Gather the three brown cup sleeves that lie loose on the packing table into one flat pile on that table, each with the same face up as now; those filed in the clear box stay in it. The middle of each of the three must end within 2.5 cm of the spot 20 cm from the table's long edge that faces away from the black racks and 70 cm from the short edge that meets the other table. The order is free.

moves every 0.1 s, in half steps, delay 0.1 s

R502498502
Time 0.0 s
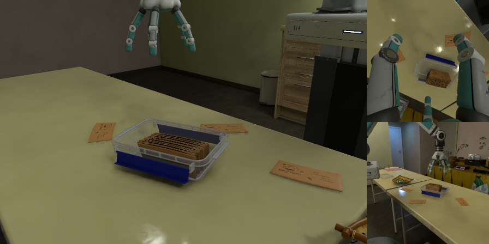C522 R485525448500600500544500410158t500410647i585472647m553573647r447573647l415472647e569407469

Ri502499499l498499499
Ri510497495l490497495
Ri519494489l481494489
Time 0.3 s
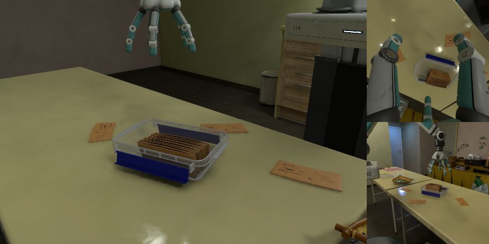C522 R485525448500600500544500410158t500410647i586472646m553573647r447573647l414472646e569407469

Ri518494489l482494489
Ri516495489l484495489
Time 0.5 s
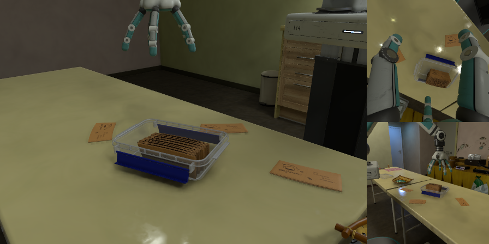C522 R485525448500600500544500410158t500410647i598468640m553573647r447573647l402468640e569407469

Ri512496491l488496491
Ri507498494l493498494
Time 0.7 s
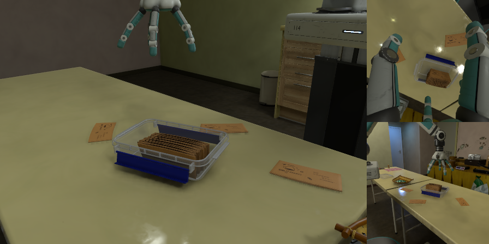C522 R485525448500600500544500410158t500410647i609465633m553573647r447573647l391465633e569407469

Ri504499496l496499496
hold
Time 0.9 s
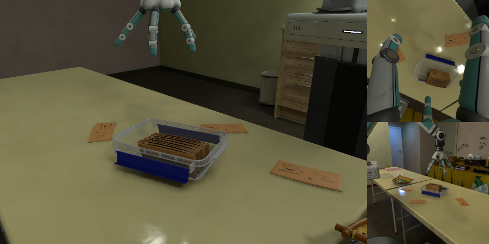C522 R485525448500600500544500410158t500410647i611464631m553573647r447573647l389464631e569407469

R506502496500502500500t500504500m498497500r502497500
R516504490500504500500t500507500m496494500r504494500
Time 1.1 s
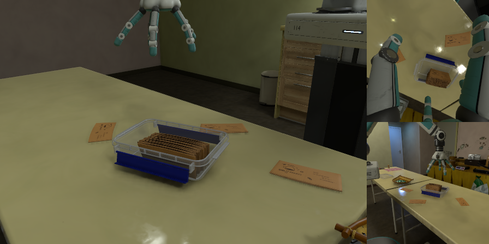C522 R486525448500600500544500410158t500411647i612464629m552572647r448572647l388464629e569407469

R531510479500508500500t500510500m494492500r506492500
R543516469500514500500t500510500m494492500r506492500
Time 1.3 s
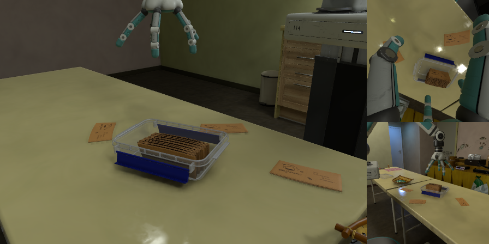C522 R489526446500600500541500409150t500417647i612464629m549567647r451567647l388464629e570407468

R555524458500518500500t500509500m494491500r506491500
R568528448500522500500t500507500m494491500r506491500
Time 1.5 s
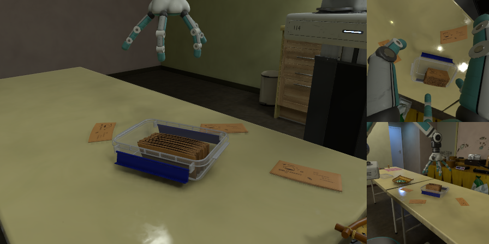C522 R493528443500600500536500407140t500422647i612464629m546563647r454563647l388464629e571406468

R576530442498524500500t500505500m494491500r506491500
R578532440498524500500t500505500m493491500r507491500
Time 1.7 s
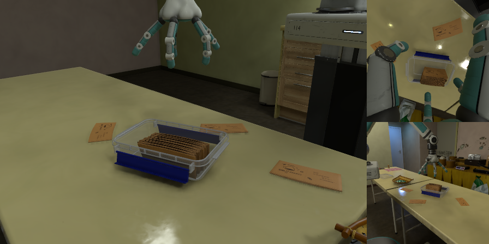C522 R500531436500600501528500404128t500427647i612464629m542558647r458558647l388464629e574405465

R578532440500524500500t500506500m493491500r507491500
R578532440500524500500t500507500m493491500r507491500
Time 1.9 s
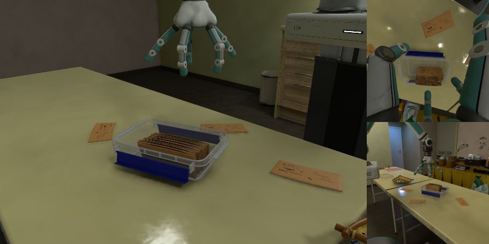C522 R509535429500600500519500402118t500429647i612464629m538552647r462552647l388464629e577404463

R578532440498526500500t500508500m493491500r507491500
R578532442498526500500t500508500m493491500r507491500
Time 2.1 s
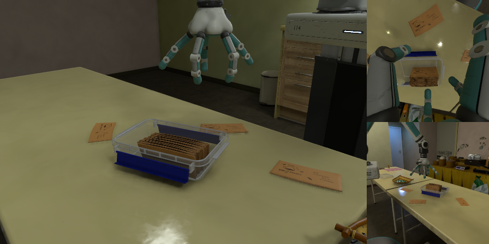C522 R518539422500600501509501400106t500434647i612464629m534547647r466547647l388464629e579404460

R578532442498524500500t500509500m497496500r503496500
R578532440498524498500t500509500m497496500r503496500
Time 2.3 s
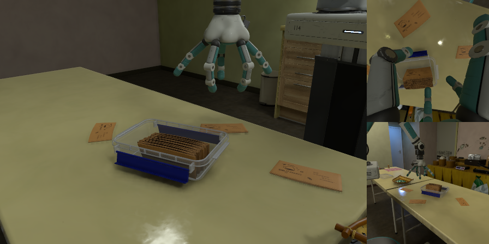C522 R526543415499600500499500400094t500439647i612464629m530542647r470542647l388464629e581404456

R578534442498524498500t500509500
R576536442498526500500t500505500
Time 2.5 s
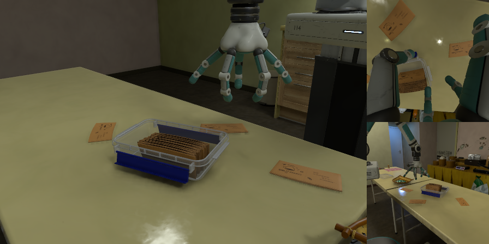C522 R537548407500600500488500401086t500446647i612464629m529540647r471540647l388464629e583405450

R576540444500526500500t500505500
R574544444500524500500t500503499m498497499r502497499
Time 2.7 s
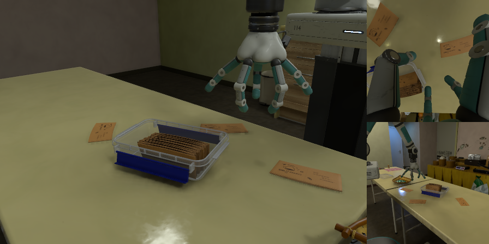C522 R543551402499600500480500402084t500448647i612464629m529540647r471540647l388464629e584406448

R570552446498524498500t500507499i499500502m496495499r504495499l501500502
R566558450498526498500t500501500i500500501m501500500r499500500l500500501
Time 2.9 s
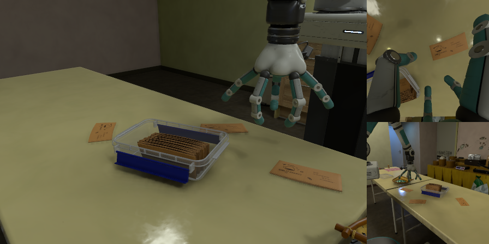C522 R551556395499600501471501404080t500451647i612464629m528539647r472539647l388464629e585408442

R557562458498524500500m501502500r499502500
R547564465498522500500m502503500r498503500
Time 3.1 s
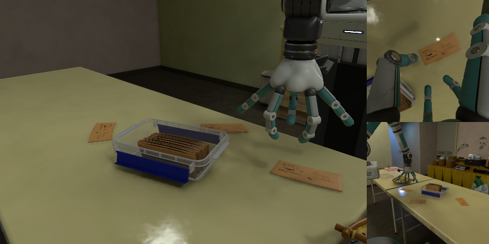C522 R558564390500600501462501408077t500453646i613463629m527537647r473537647l387463629e586412435

R535560477498518500500
R520554487498514500500
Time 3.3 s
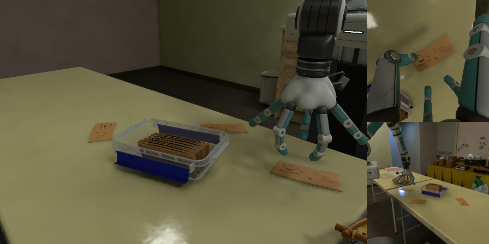C522 R563571386500600501454500411081t500451647i612464630m528539646r472539646l388464630e586417429

R510542494498510500500i500500499l499500499
R506528500
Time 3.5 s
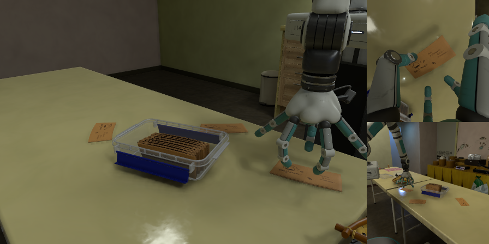C522 R564577384499600500450500413081t500451647i612464630m528540646r472539646l388464630e586421424

R502514502i501500499
Ri504499496
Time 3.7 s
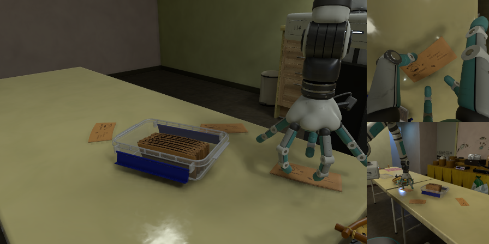C522 R565580384500600500449500414081t500451647i609465632m528540646r471540646l388464630e585424421

Ri504499496
Rl498499498
Ri502499498
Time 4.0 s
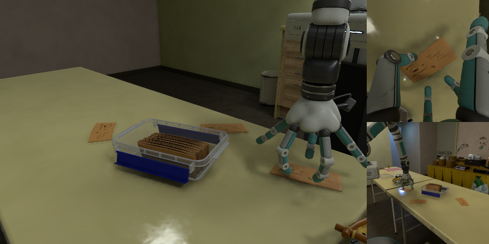C522 R565580384500600500449500414081t500451647i610464632m528540646r471540646l388464630e585424421

hold
Rl500500499
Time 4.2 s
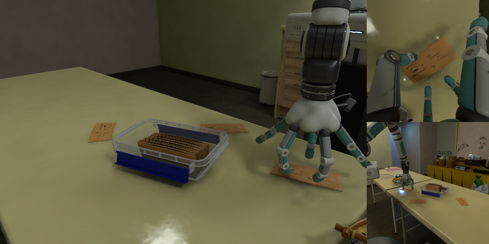C522 R565580384500600500449500414081t500451647i610464632m528540646r471540646l387463629e585424421

R502496502i503499497
hold
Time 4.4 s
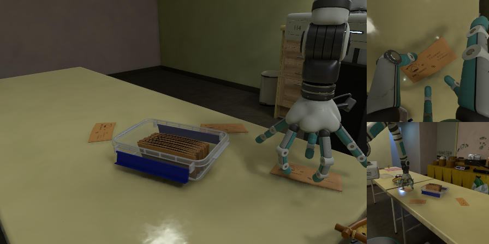C522 R565580384500600500449500414081t500451647i611464631m528540646r471540646l388464630e585424421

hold
Rl500500501
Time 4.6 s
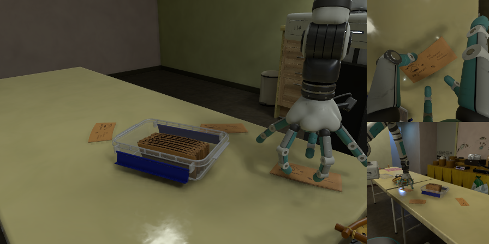C522 R565580384500600500449500414081t500451647i611464631m528540646r471540646l388464629e585424422

R502500504
R504504504l500500501
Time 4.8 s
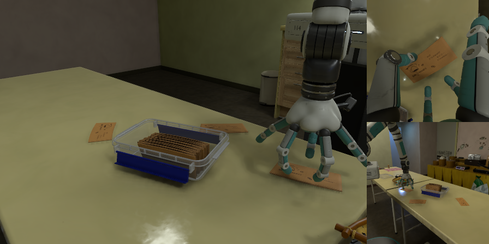C522 R565580384500600500449500414081t500451647i611464631m529540646r471540646l387463629e585424422

R504508502
R504508502
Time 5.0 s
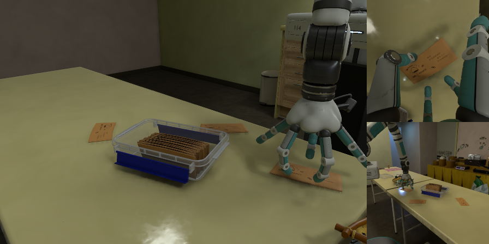C522 R565580385500600500449500414081t500451647i611464631m529540646r471540646l387463629e585424421

R506508502500498500500l499500499
R506508502
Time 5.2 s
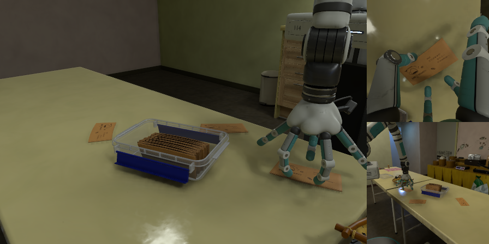C522 R566581385500600500450500414081t500451647i611464631m528540646r471540646l388464630e585425421

R504508502
R502508502l498499498
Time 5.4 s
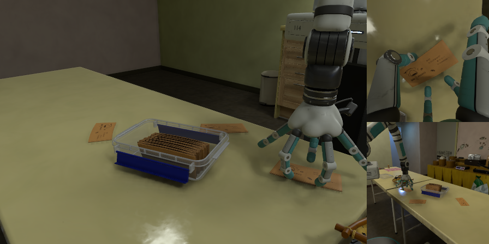C522 R566583385500600500450500413081t500451647i611464631m529540646r471540646l388464630e585426420

R500508502
R500498502
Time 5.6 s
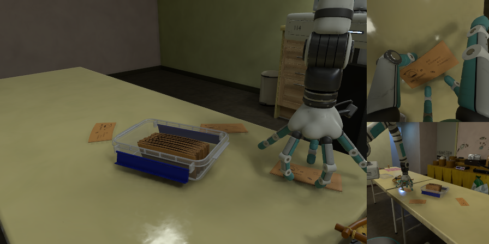C522 R566584384500600500450500413081t500451647i611464631m529540646r471540646l388464630e584426419

Rl500500499
hold
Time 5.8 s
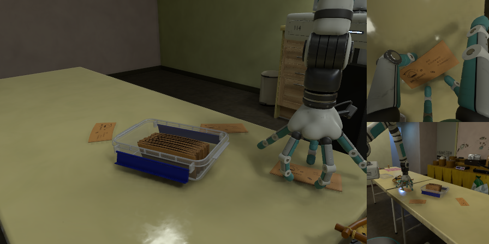C522 R566584384500600500450500413081t500451647i611464631m529540646r471540646l387463629e584427419

hold
hold
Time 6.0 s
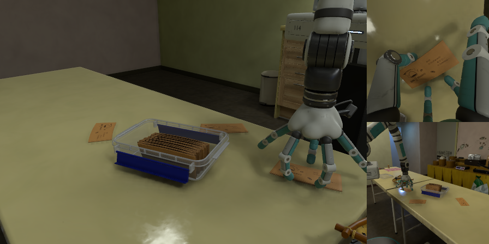C522 R566583385500600500450500413081t500451647i611464631m529540646r471540646l388464629e584426419

Rl500500501
Rt500501500m500499500r500499500l499500500
Rt500505500m498496500r502496500
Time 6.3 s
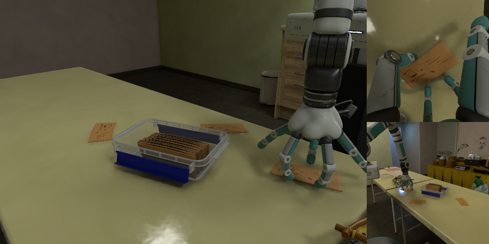C522 R566584385500600500450500413081t500451647i611464631m529540646r471540646l387463629e584426419

R500500502t500508500m496494500r504494500
Rt500511500m494492500r506492500
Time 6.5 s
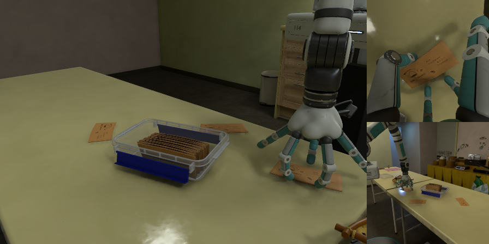C522 R566584385500600500450500413080t500453647i611464631m528539646r472539646l387463629e584426419

Rt500511500m493491500r507491500
Rt500506500m494491500r507491500
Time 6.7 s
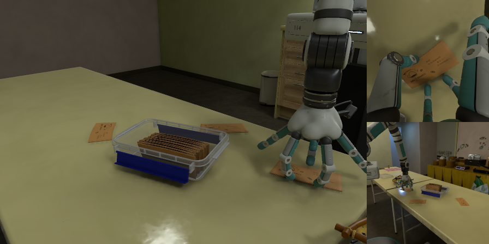C522 R566584384500600500450500413068t500459647i611464631m525534646r475534646l388464630e584427419

Rt500505500m497496500r503496500
Rt500501500m499499500r501499500
